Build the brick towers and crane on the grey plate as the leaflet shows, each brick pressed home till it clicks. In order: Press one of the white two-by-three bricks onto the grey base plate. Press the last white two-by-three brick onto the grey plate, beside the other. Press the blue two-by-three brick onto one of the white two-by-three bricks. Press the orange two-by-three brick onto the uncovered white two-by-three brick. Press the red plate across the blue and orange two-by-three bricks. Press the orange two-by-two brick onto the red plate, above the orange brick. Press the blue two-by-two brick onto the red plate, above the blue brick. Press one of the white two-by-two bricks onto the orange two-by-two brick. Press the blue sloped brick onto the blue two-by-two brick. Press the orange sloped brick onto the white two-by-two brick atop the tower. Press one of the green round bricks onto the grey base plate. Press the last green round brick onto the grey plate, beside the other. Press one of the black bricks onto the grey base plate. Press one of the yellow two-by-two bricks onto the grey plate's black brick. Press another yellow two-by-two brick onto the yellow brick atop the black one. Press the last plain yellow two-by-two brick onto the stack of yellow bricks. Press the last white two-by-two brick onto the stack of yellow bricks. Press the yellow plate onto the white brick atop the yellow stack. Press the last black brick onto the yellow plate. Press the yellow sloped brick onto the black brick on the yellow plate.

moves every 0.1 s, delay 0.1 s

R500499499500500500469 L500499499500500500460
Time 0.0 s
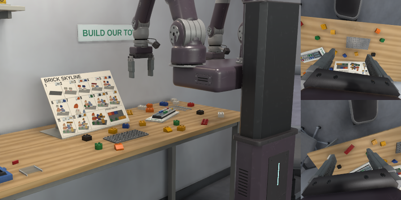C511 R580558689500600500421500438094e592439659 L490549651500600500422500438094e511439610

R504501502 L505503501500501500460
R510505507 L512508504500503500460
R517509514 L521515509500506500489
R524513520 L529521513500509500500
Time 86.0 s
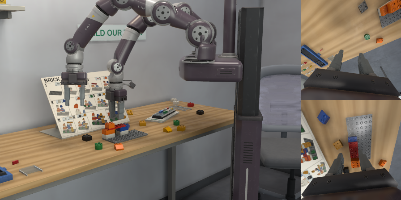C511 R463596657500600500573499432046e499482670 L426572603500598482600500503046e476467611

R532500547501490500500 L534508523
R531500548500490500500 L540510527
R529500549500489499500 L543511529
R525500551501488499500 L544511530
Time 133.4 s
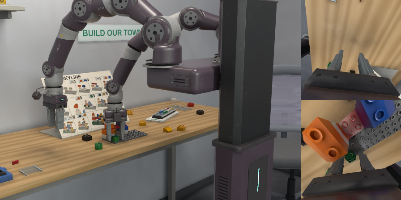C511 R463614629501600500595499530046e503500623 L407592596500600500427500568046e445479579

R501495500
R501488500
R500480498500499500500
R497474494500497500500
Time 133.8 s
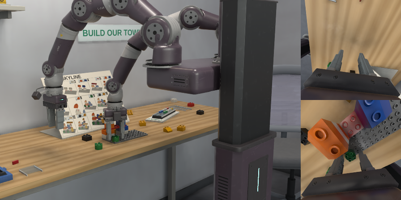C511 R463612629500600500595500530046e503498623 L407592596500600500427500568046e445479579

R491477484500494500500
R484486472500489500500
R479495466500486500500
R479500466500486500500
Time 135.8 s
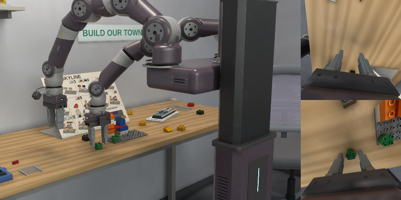C511 R447613609500600500580500559046e501512610 L407592596500600500427500568046e445479579

R501503500
hold
hold
R501498500500500500460
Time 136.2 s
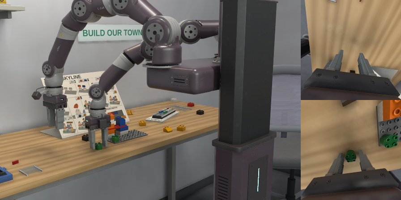C511 R447616609500600500580500559046e502515610 L407592596500600500427500568046e445479579

R502498500500500500460
R502499500500500500460
R501499500500500500490
R501499500500500500490
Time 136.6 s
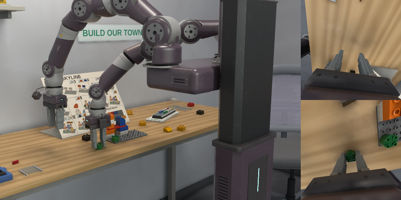C511 R447615609500600500580500559030e502515610 L407592596500600500427500568046e445479579

R501499500500500501490
hold
hold
hold
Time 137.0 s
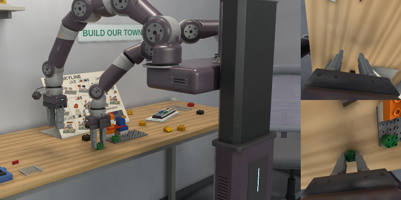C511 R447615609500600500580500559030e502515610 L407592596500600500427500568046e445479579

hold
R502490500
R503480501
R508472508500499500500
R516470518500498499500
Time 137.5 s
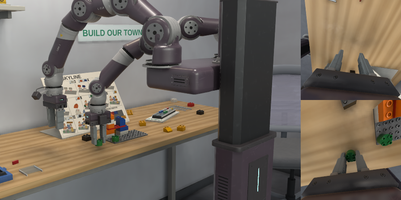C511 R447610609499600500580501560030e501510610 L407592596500600500427500568046e445479579

R525475528500497499500
R532483536500497499500
R535489540500497499500
R536493541501496500500
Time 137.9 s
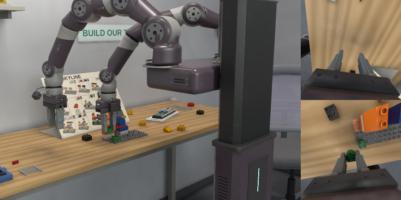C511 R458601622499600500578501563030e503492617 L407592596500600500427500568046e445479579

R535499539501496500500
R532506535501497499500
R523515526501498499500
R514522516500498500500
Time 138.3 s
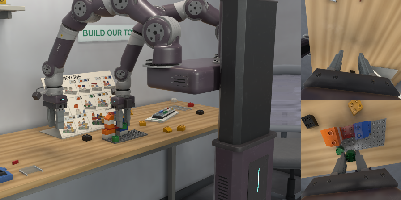C511 R472602637500600500574500567030e507484628 L407592596500600500427500568046e445479579

R507521507
R503516502
R501508500
hold
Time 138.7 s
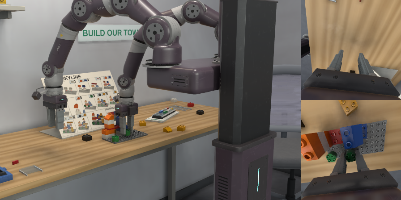C511 R475610640500600500573500568030e507491631 L407592596500600500427500568046e445479579

hold
hold
R502500500501506500500
R501501500501511500500
R501502500
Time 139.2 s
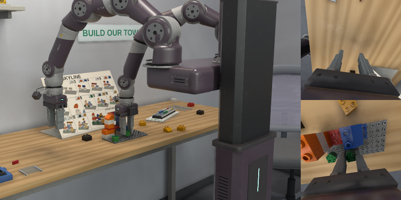C511 R475611640499600500576500565030e507492631 L407592596500600500427500568046e445479579

R501502500500502500500
R502502500
R502502499
R502502498
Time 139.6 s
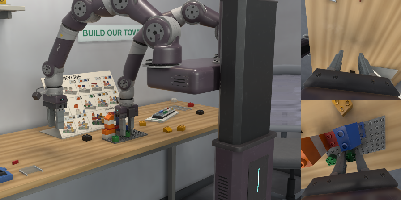C511 R475612640500600501580500560030e507493631 L407592596500600500427500568046e445479579

R502503498
R501503500
R501504500
R501505501
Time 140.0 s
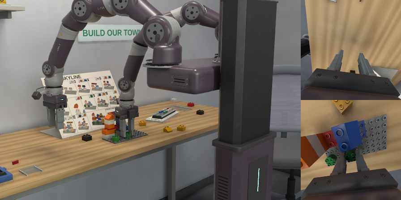C511 R475613640500600501580500560030e507494631 L407592596500600500427500568046e445479579

R501506501
R501507500
R501507500
R501504500
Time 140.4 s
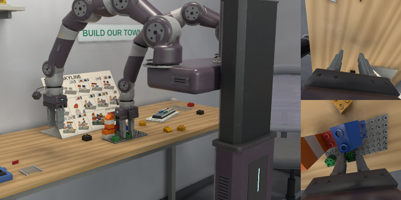C511 R475614640500600501580500560030e506495631 L407592596500600500427500568046e445479579

R501501500
R501500500
hold
hold
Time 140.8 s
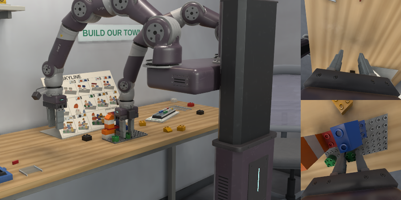C511 R475614640500600501580500560030e506495631 L407593596500600500427500568046e445479579

R502500500500500500516
hold
hold
hold
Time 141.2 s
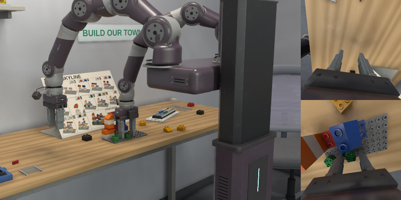C511 R475614640500600501580500560046e506495631 L407592596500600500427500568046e445479579

R501495500 L504500504
R501487500 L508503511
R504479502500502500500 L513506521
R510473505500506500500 L519508531
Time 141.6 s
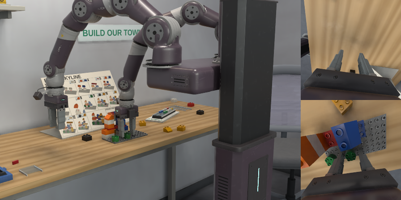C511 R475612640500600501580500560046e507493631 L408593599500600500427500568046e446479581

R522476512500512500500 L523510537
R537485521500519500500 L525512542
R547494526500524500500 L526512543
R550500528500527500500 L526512542
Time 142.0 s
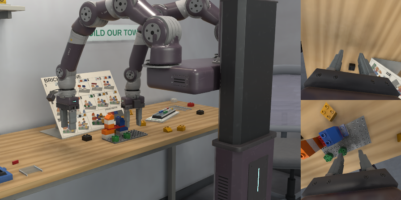C511 R484602645500600501589500545046e511481635 L417598614500600500427500568046e451484592

R551502528500529499500 L524511538
R551502528500530499500 L520509532
R551502528500531499500 L515507525
R551502528500530500500 L511505518
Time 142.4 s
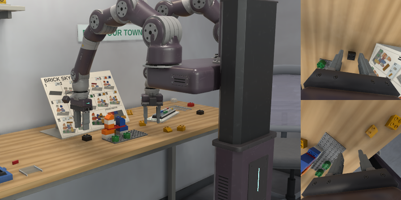C511 R503603655500600500600500509046e520478647 L426603629500600500427500568046e457490602

R548502527500527500500e532501528 L507502511
R543502524500524500500
R537501520500520499500
R530500517500515500500
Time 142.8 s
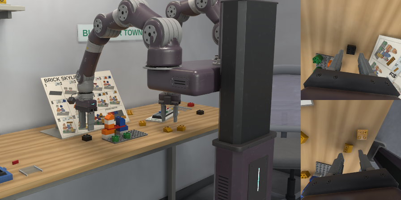C511 R524604667499600500594501467046e533477659 L430605636500600500427500568046e460493605

R523501513500511500500 L501500499
R516501509500507500500
R510500506500504500500
hold
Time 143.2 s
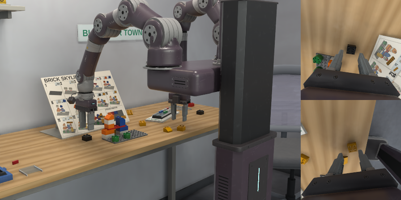C511 R537604673500600500585500447046e541478666 L430605636500600500427500568046e460493605

R501499500
hold
hold
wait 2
R500500499 L500500498
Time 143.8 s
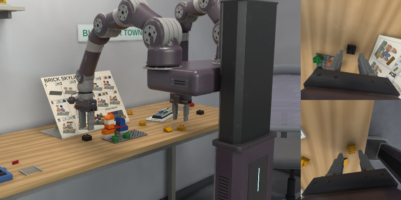C511 R538604674500600500584500446046e542478666 L430605636500600500427500568046e460492605

hold
Re509503485
Re509503485
Re509503485
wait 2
R502506499500499500500e497506506 L500508500500499500500
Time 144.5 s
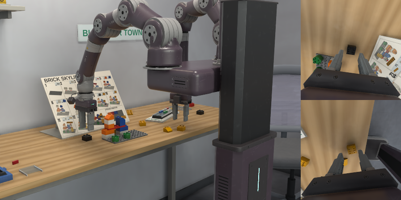C511 R537605674500600500584500446046e542478666 L429605636500600500427500568046e460493605

R503512499500498500500e495512510 L500516500500498500500
R503516499500498500500 L500519500
R502517499500498500500 L500518500
R502515499500498500500 L500514500
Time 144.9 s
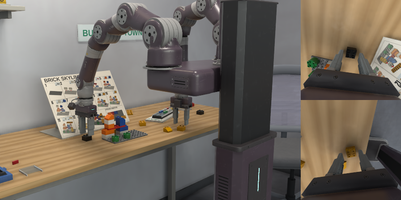C511 R538610674500600500586500448046e541482669 L429612636500600500425500567046e459498605

R501512499 L501509499500500500460
R501509499 L501504499500500500460
R500506499 L501501499500500500469
R500503499
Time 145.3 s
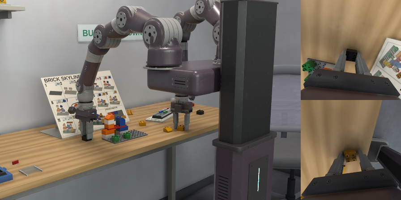C511 R539616674500600500586500450046e540488670 L429615636500600500425500567030e459503605

hold
hold
R500499500500500500460
R500499500500500500460
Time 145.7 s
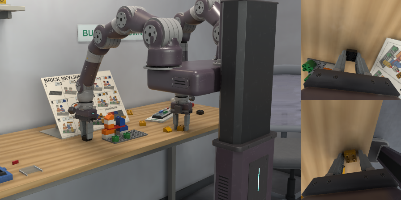C511 R539616674500600500586500450044e540489670 L429615636500600500425500567030e459503605

R500499499500500500469
R501499499
hold
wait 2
L501492499
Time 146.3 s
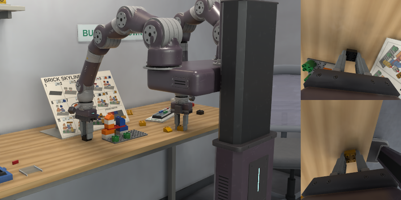C511 R539616674500600500586500450031e540489670 L429615636500600500425500567030e459503605

L502481498
L508468495
L517463489500501500500
L531469482500502500500
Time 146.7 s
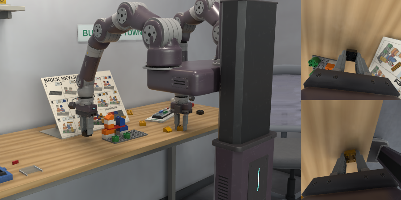C511 R538616674500600500586500450031e540489670 L430608636500600500425500567030e460495605

L542480477499502499500
L548489474499502499500
L550496475499502499500
L552499484500502499500
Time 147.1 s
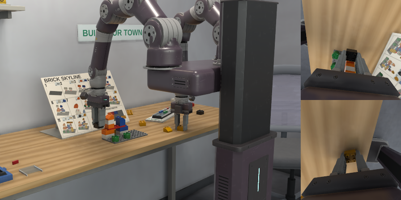C511 R539616674500600500586500450031e540489670 L447598627499600500427499569030e467478603

L554499495500502499500
L552499510500502499500
L547500525500502499500
L541500536500503499500
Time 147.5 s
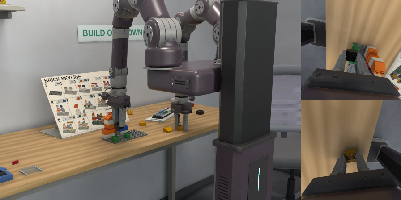C511 R539616674500600500586500450031e540489670 L466598624499600500429499570030e480474606

L534500543
L530504544500502499500
L527510541
L520518530501501500500
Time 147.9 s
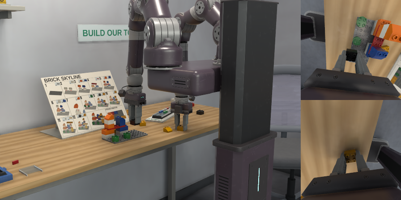C511 R539616674500600500586500450031e540489670 L484599643500600499432501573030e492478615

L513524518501501500500
L506523508
L502517502
L500508500
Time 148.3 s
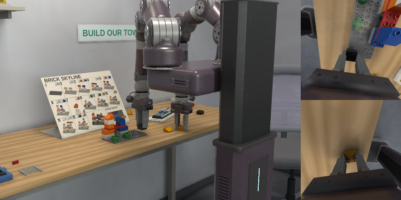C511 R539616674500600500586500450031e540489670 L490608652500600499433501574030e497489620

L500502499
hold
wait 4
L499499499
hold
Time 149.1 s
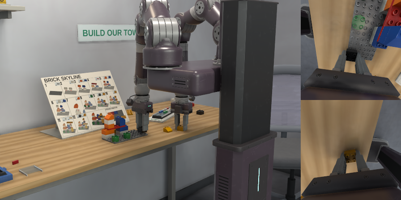C511 R539616674500600500586500450031e540489670 L490611652500600499433500574030e497491621

hold
hold
L496500496
L492501493500499499500
L493502495
